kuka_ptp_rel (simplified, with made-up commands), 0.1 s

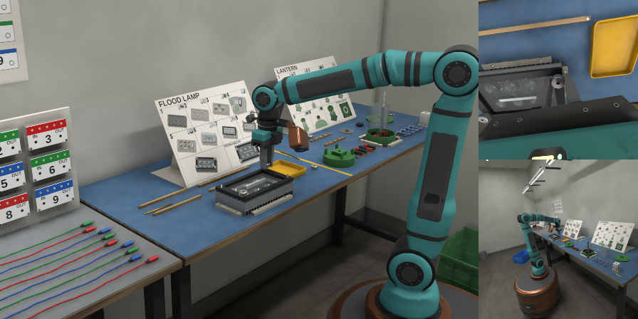R joints -17 -9 118 0 71 -167, 526 141 78, 0 0 -100, 7 -100 0, 23. Base. Camera -512 1446 730, 62 -70 -36, -75 -66 1

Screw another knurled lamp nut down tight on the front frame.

GRIP(0.0)
